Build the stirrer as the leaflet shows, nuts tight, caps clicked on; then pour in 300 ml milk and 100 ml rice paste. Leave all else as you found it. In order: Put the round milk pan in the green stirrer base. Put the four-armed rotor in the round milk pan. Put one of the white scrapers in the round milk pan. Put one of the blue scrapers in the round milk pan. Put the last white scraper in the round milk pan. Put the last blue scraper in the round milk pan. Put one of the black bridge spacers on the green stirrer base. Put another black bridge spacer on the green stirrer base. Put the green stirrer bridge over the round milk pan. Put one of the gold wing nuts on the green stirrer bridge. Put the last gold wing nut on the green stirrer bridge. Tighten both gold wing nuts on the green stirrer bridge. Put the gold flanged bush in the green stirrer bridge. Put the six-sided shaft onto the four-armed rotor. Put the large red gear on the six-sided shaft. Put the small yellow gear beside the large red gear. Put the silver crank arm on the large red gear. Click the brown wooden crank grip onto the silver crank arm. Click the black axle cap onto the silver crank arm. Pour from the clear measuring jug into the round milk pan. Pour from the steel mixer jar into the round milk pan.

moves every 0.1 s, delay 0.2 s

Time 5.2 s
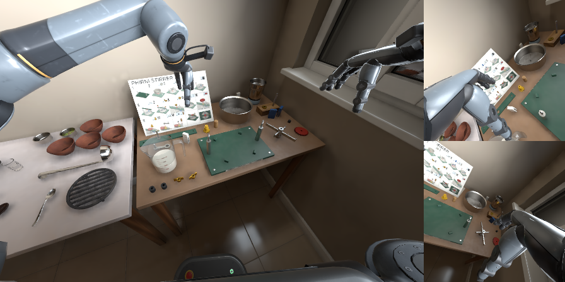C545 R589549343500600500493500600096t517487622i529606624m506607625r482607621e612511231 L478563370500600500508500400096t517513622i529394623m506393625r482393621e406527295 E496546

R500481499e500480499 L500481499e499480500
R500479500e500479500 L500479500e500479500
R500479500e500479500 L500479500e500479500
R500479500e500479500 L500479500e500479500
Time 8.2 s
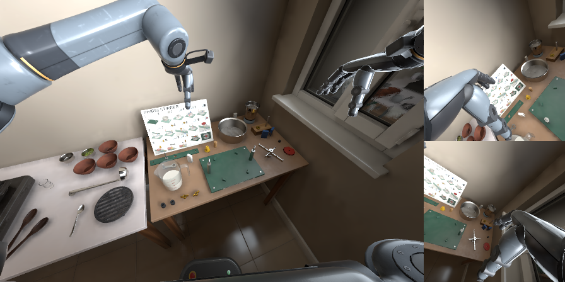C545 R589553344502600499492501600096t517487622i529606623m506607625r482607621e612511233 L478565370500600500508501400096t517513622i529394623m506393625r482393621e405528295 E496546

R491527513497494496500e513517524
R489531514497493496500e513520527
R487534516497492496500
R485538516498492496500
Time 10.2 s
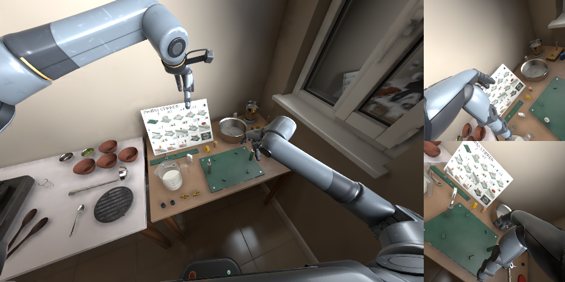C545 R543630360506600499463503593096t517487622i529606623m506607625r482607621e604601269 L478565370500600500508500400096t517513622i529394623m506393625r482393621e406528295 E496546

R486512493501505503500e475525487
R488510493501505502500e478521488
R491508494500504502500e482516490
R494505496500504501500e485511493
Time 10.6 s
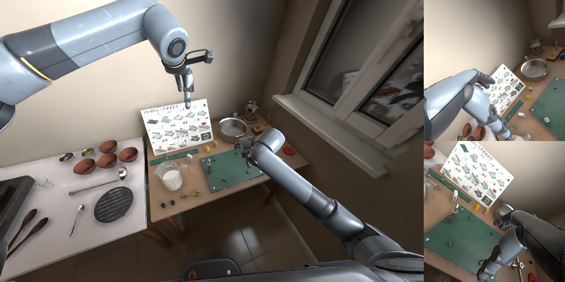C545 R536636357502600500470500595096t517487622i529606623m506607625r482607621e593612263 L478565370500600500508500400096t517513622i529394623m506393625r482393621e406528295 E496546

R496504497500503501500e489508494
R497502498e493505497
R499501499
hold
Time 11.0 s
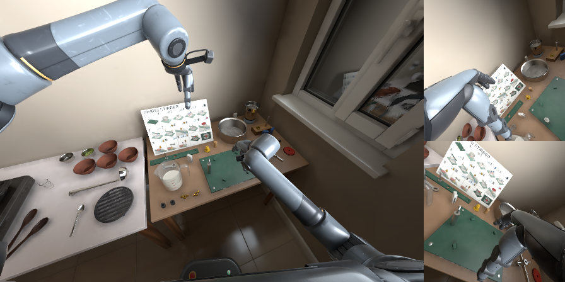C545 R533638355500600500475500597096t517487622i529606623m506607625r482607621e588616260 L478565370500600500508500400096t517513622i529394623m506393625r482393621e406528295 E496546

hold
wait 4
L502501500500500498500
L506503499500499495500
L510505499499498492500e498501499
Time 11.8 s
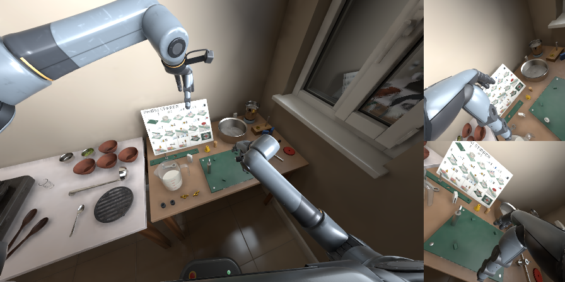C545 R533639355500600500475500597096t517487622i529606623m506607625r482607621e588616260 L478565370500600500508500400096t517513622i529394623m506393625r482393621e405528295 E496546

L514507499499498488500e497502499
L517508499499497484500e496505499
L520509497497496480500e494507498
L523508497496494477500e494508498
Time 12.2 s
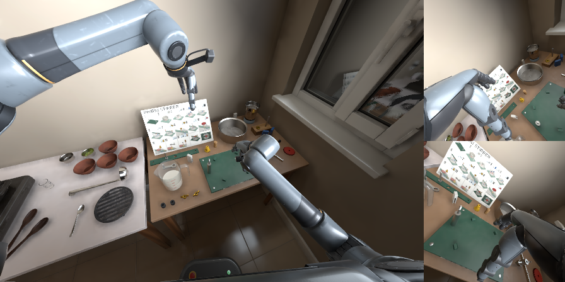C545 R533639355500600500475500597096t517487622i529606623m506607625r482607621e588616260 L482567370511599500510499401096t517513622i529394623m506393625r482393621e405529295 E496546

L526507496495493473500e494508498
L528505495493491469500e492510497
L527501496490489466500e491511496
L525497496488487463500e491512496
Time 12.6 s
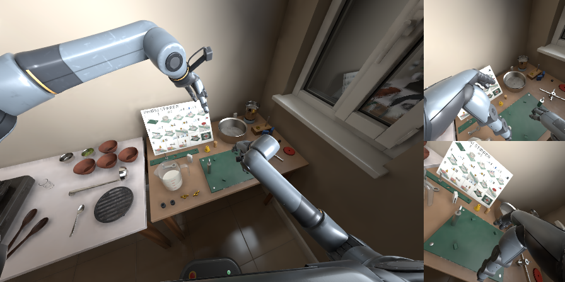C545 R533639355500600500475500597096t517487622i529606623m506607625r482607621e588616260 L495571368549587497517487402096t517513622i529394623m506393625r482393621e402533294 E496546

L522494498485484460500e490513495
L517490501482482458500e489513494
L514485503480481455500e491514495
L517479503478483452500e495514498
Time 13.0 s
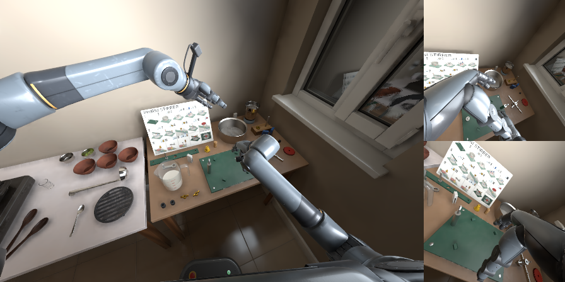C545 R533639355500600500475500597096t517487622i529606623m506607625r482607621e588616260 L506568367585553497521462410096t517513622i529394623m506393625r482393621e399537293 E496546

L524471499476486450500
L527465499474487448500
L523465501471488447500
L513471506468488447500e513522512
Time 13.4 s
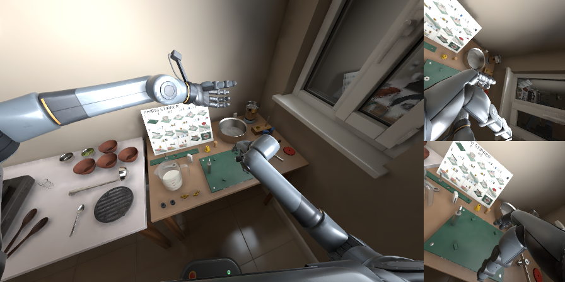C545 R533638355500600500475500597096t517487622i529606623m506607625r482607621e588616260 L515557368598488514501426433096t517513622i529394623m506393625r482393621e397543293 E496546

L502480511466486447500e514525510
L493492516464484447500e515528509
L493505519462484448500e522538510
L500514520462486452500e533551510
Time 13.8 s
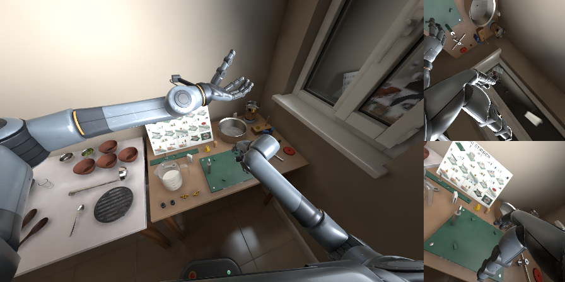C545 R533639355500600500475500597096t517487622i529606623m506607625r482607621e588616260 L519542372559437550447423465096t517513622i529394623m506393625r482393621e402553297 E496546

L504522520463488459500e538558505
L504531519463489464500e541558498
L501541515462490467500e541555492
L498552511459489468500e541551486
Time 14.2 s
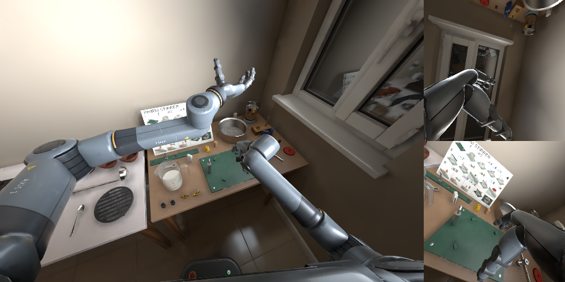C545 R533639355500600500475500597096t517487622i529606623m506607625r482607621e588616260 L516550383498462592407466484096t517513622i529394623m506393625r482393621e419578300 E496546

L486569510452485465500e536545482
L468580510448477463500e522533482
L456577506452472467500e507520486
L455566499459471472500e499511490
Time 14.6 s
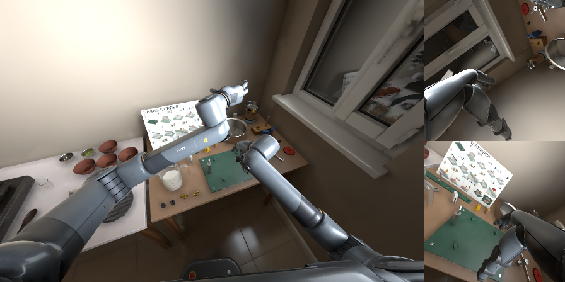C545 R533639355500600500475500597096t517487622i529606623m506607625r482607621e588616261 L510579389475534591404503473096t517513622i529394623m506393625r482393621e432596294 E496546

L460557492464471476500e496509492
L467549487468472479500e497507493
L473542484471474483500e497506494
L477536483475477486500e497505494
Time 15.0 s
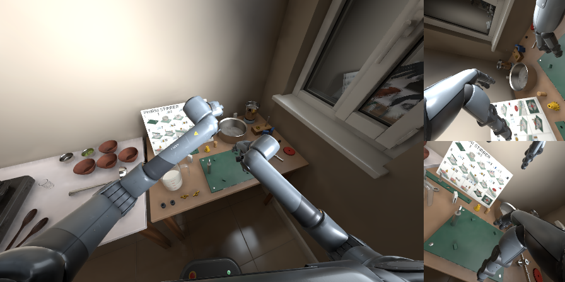C545 R533639355500600500475500597096t517487622i529606623m506607625r482607621e588616260 L492609385472587540430510430096t517513622i529394623m506393625r482393621e432601289 E496546

L481530484478479489500e498505495
L484524485481482491500e499504496
L488518487485485493500e499503497
L491513489489489495500e498502497
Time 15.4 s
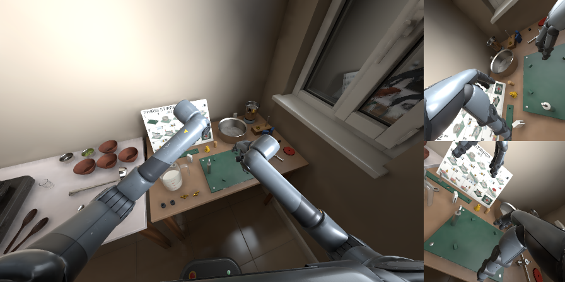C545 R533639355500600500475500597096t517487622i529606623m506607625r482607621e588616260 L483624376485599498458492410096t517513622i529394623m506393625r482393621e430603287 E496546

L494509492492492497500e499501498
L497506496495496498500
L499502499
hold
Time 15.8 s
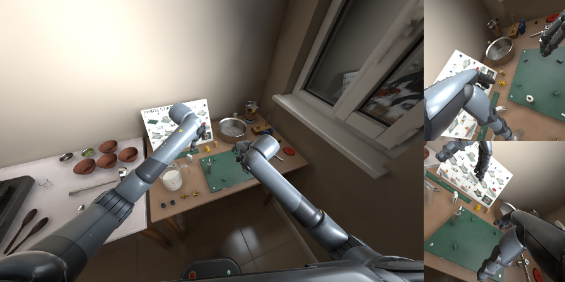C545 R533639355500600500475500597096t517487622i529606623m506607625r482607621e588616260 L480630372494598481472480406096t517513622i529394623m506393625r482393621e430604286 E496546

L500499500500500500500
hold
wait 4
B500500497
B500500488
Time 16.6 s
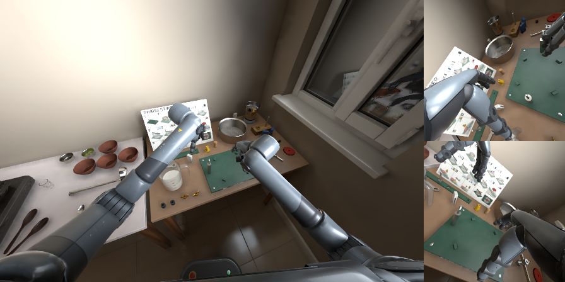C545 R533639355500600500475500597096t517487622i529606623m506607625r482607621e588616260 L480630371494598480472479406096t517513622i529394623m506393625r482393621e430604286 E496546

B500500472
L502500499 B500500456
R503500500500501500500 B500500444
L503500500 B500500436
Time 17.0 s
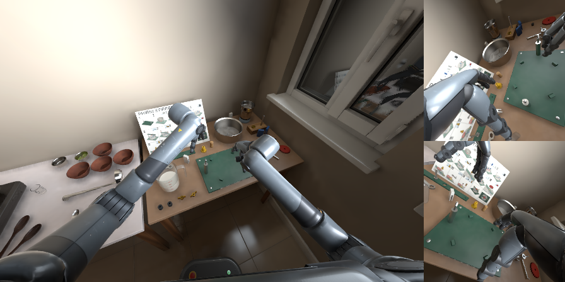C545 R533639355500600500475500597096t517487622i529606623m506607625r482607621e589616260 L480630371495598480472480406096t517513622i529394623m506393625r482393621e431604286 E496546

B500500430
R500500499 L500499500 B500500426
B500500427
B500500431
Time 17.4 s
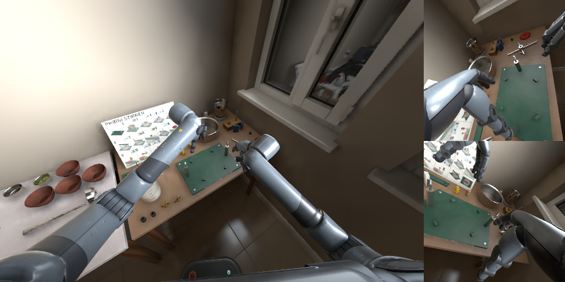C545 R533639355500600500476500597096t517487622i529606623m506607625r482607621e588616260 L480630371494598480472479406096t517513622i529394623m506393625r482393621e430604286 E496546

B500500439
B500500449
B500500462
R498499500 L498500499 B500500477
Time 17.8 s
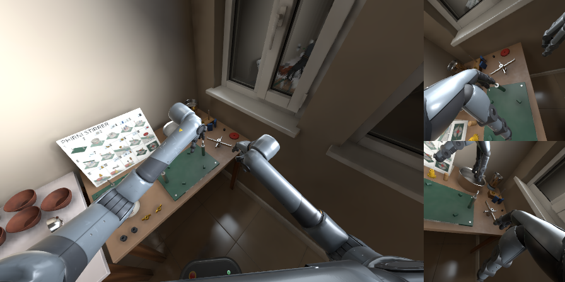C545 R533639355500600500476500597096t517487622i529606623m506607625r482607621e587616262 L480630372494598480472479406096t517513622i529394623m506393625r482393621e428604284 E496546

hold
R497500500 L497500500 B505500502
B514500506
B524500508
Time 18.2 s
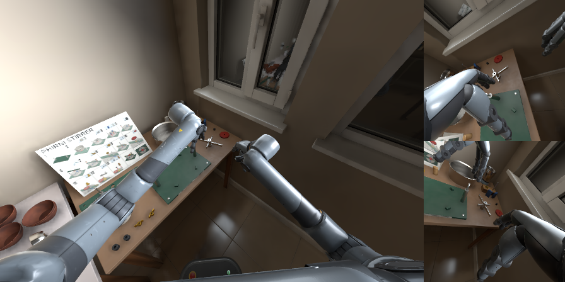C545 R533639355500600500476500597096t517487622i529606623m506607625r482607621e588616261 L480630372494598480472480406096t517513622i529394623m506393625r482393621e430604286 E496546

L500503504 B533500511
B542501514
R500501502 B549501516
B555501517
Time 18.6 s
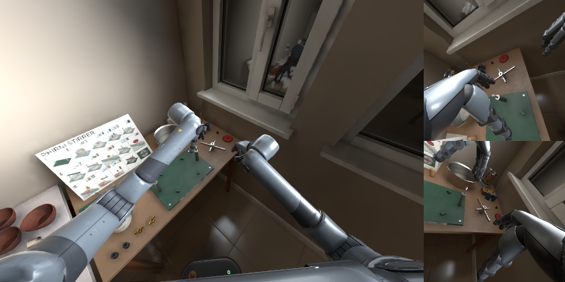C545 R533639355500600500476500597096t517487622i529606623m506607625r482607621e588616258 L480630372494598481472480406096t517513622i529394623m506393625r482393621e430604284 E496546

B560501518
B564501520
R500501501500499500500 B567501521
B568501521
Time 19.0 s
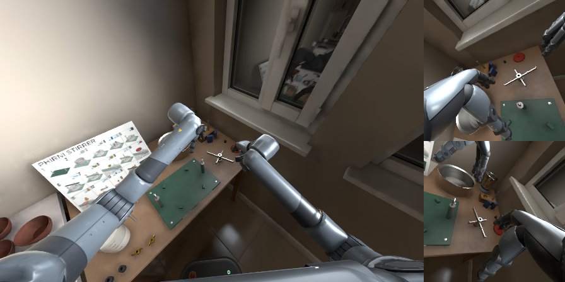C545 R533639355500600500476500597096t517487622i529606623m506607625r482607621e588616261 L480630372494598480472480406096t517513622i529394623m506393625r482393621e430604286 E496546

R499500501 L499500500 B568501522
B567501522
B564501521
B560501519
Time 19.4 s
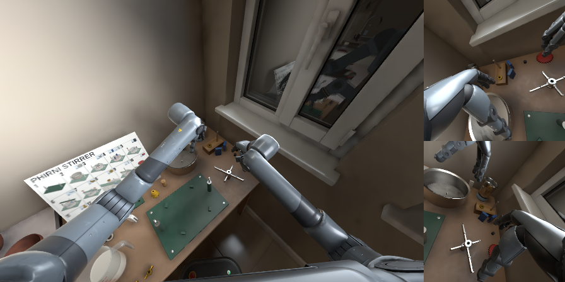C545 R533639355500600500475500597096t517487622i529606623m506607625r482607621e589616256 L480630371494598480472479406096t517513622i529394623m506393625r482393621e430604282 E496546

R501499498 B555501517
B548501515
B540501512
B532501509
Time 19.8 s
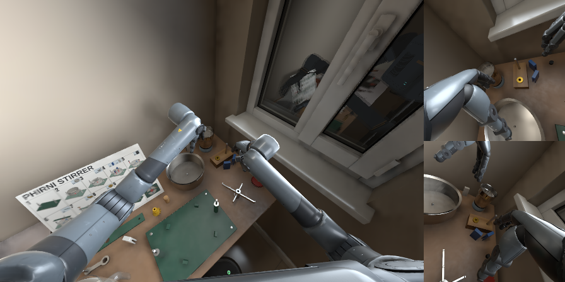C545 R533639355500600500475500597096t517487622i529606623m506607625r482607621e589616256 L480630371494598480472479406096t517513622i529394623m506393625r482393621e430604283 E496546

B523500506
B514500503
hold
hold
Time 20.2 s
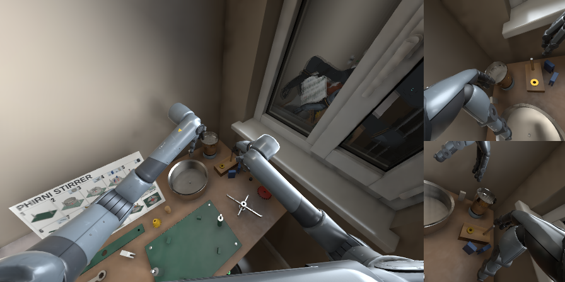C545 R533639354500600500475500597096t517487622i529606623m506607625r482607621e589616259 L480630371494598480472479406096t517513622i529394623m506393625r482393621e430604284 E496546

hold
hold
L500501501
hold
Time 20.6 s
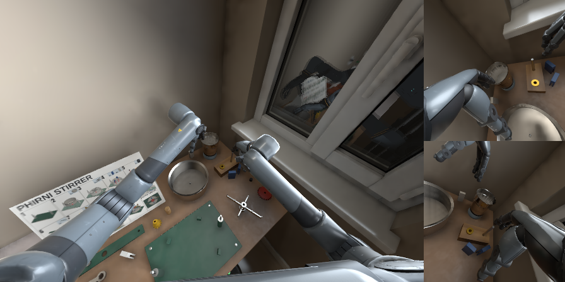C545 R533639355500600500475500597096t517487622i529606623m506607625r482607621e588616261 L480630372494598480472480406096t517513622i529394623m506393625r482393621e430604286 E496546

hold
hold
L498507500t500499500i500501500m500501500r500501500
L496517501t500494502i499506501m500507500r501507500
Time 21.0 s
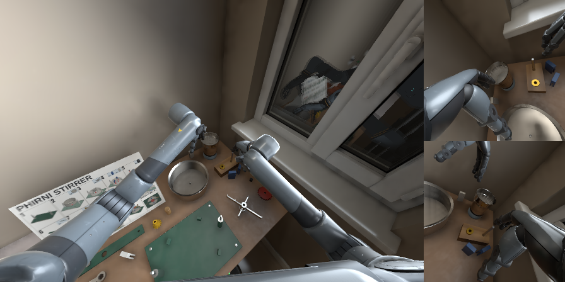C545 R533639355500600500475500597096t517487622i529606623m506607625r482607621e588616260 L480630371494598480472479406096t517513622i529394623m506393625r482393621e430604285 E496546

L492531502499502500500t500489502i499511501m500512500r501512500
L489542503498504501500t500485501i499514501m500512500r501512500
L489548503496505502500t500487500i499512500m500512500r501512500
L491546503495507502500t500491499i499512500m500512500r501512500
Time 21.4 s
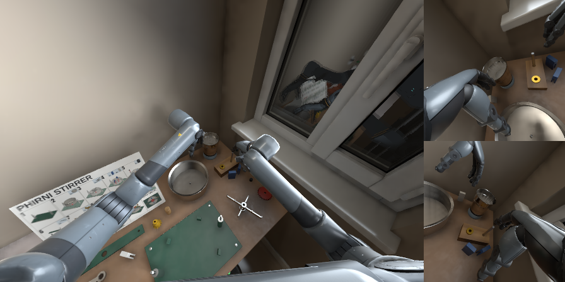C545 R533639355500600500475500597096t517487622i529606623m506607625r482607621e588616260 L477640372493598479470478407086t517505624i528403625m506402625r483402621e429606284 E496546

L495535503496507501500t500490500i499511500m500512500r501512500
L498522502498504501500i500505500m500505500r500505500
L499510500t500494500i500504500m500505500r500504500
L499503499500501500500t500494500i500503500m500501500
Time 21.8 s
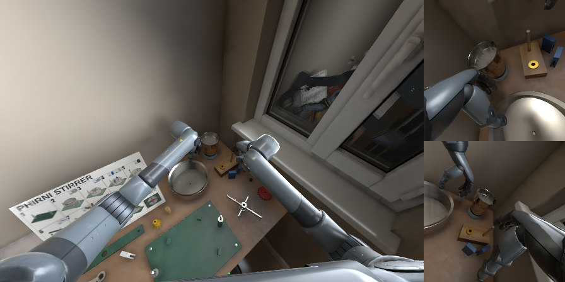C545 R533639355500600500475500597096t517487622i529606623m506607625r482607621e588616260 L474657373489596473462471412057t517491624i527418625m506417625r484417621e430606284 E496546

Lt499500500i500501500m500502500
Lt500496500i500503500m500502500r500501500
Lt500501500i500499500m500501500
Lm500501500
hold
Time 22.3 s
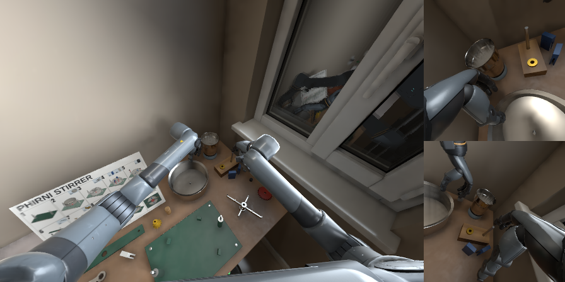C545 R533639355500600500475500597096t517487622i529606623m506607625r482607621e588616260 L474659373488596473461471413048t517485624i526421625m506420625r484419621e431606284 E496546

hold
L504504496
L508510493500499500500
L509517492
L508522494
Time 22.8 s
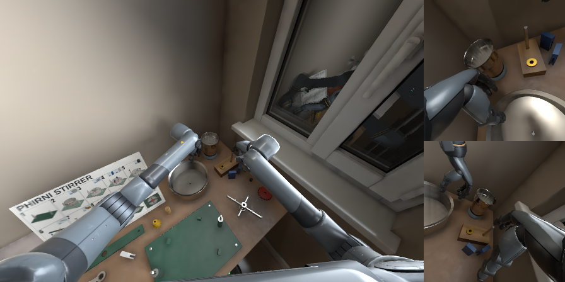C545 R533639355500600500475500597096t517487622i529606623m506607625r482607621e588616260 L475661371488596473462471412050t517486624i527420625m506420625r484419621e431607283 E496546

L505525496
L501525498
L500519500
L500513500
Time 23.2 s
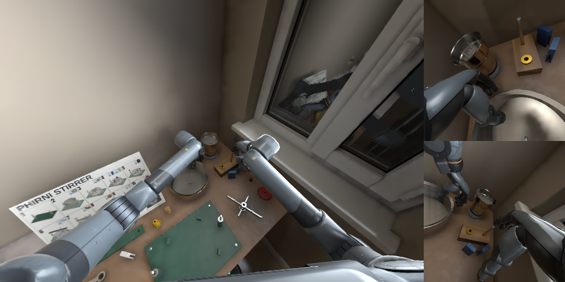C545 R533639355500600500475500597096t517487622i529606623m506607625r482607621e588616260 L477670370488596473462471412050t517486624i527420625m506420625r484419621e433608282 E496546

L500506500
hold
hold
Lt500497500i500503500m500503500r500503500
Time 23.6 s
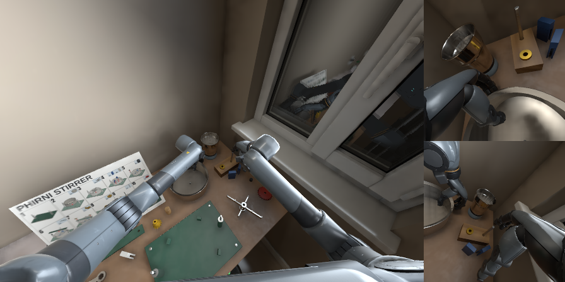C545 R533639355500600500475500597096t517487622i529606623m506607625r482607621e588616260 L478674369488596473462471412050t517486624i527420625m506420625r484419621e435609282 E496546

Lt500495500i500505500m500505500r500505500
Lm500505500r500505500
Lt500496500i500505500m500505500r500505500
Lt500496500i499505500m500505500r500505500
Lt500496500i499505500m500505500r500505500
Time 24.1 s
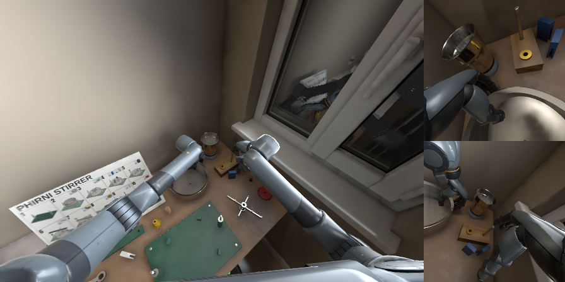C545 R533639355500600500475500597096t517487622i529606623m506607625r482607621e588616260 L477674369488596473462471412041t517482624i526424625m506425625r485424621e435609282 E496546

Lt500496500i499506500m500505500r500505500
Lt500496500i499506500m500505500r500505500
Lt500495500i499506500m500505500r500505500
L500500500t500495500i499506500m500505500r500505500
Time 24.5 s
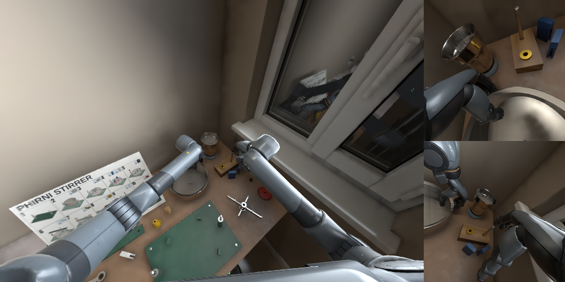C545 R533639355500600500475500597096t517487622i529606623m506607625r482607621e588616260 L477674369488596473462471412028t517477624i525432625m506432625r485431621e435609282 E496546

Lt500495500i499506500m500505500r500505500
Lt500495500i499506500m500505500r500505500
Lt500495500i499506500m500505500r500505500
Lt500495500i499506500m500505500r500505500
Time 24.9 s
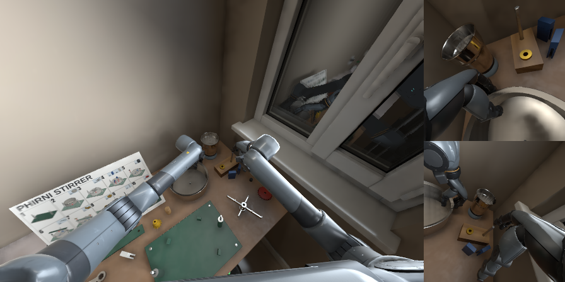C545 R533639355500600500475500597096t517487622i529606623m506607625r482607621e588616260 L477674370488596473462471412018t517472624i525439625m506437625r486436621e435609282 E496546

Lt500495500i500501500m500505500r500506500
Lt500495500i500501499m500506500r501506500
Lt500494500i500500499m500501500r501506500
Lt500494500m500500499
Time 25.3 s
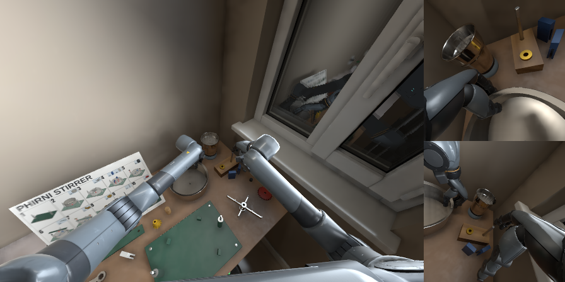C545 R533639355500600500475500597096t517487622i529606623m506607625r482607621e588616260 L478674370488596473462471412007t517465624i525442625m506443625r487444621e435609282 E496546

Lt500494500
Lt500497499i500503499m500504499
Lt501489495i499508497m500507498r500503499
Lt502480490i499513495m500509496r500505498
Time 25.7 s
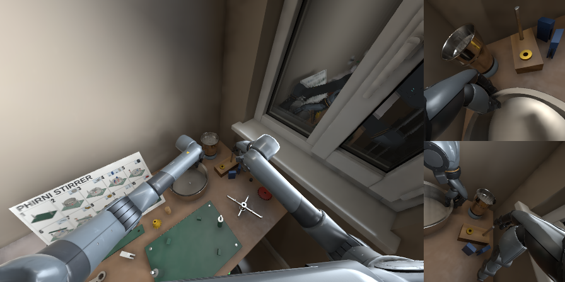C545 R533639355500600500475500597096t517487622i529606623m506607625r482607621e588616260 L477674370488596473461471412001t517460624i525442625m506442625r487447622e435609282 E496546

Lt503475487i499515494m500510495r500505498
Lm500509496
L500496499
L500491499
